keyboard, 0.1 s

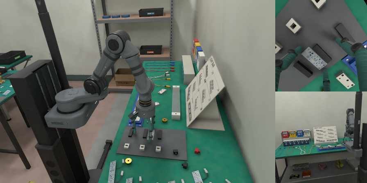R -1 716 781, -3 100 0, -98 -3 18, 108. Base. Camera 734, -3 50 87, 100 7 0

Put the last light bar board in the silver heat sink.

-
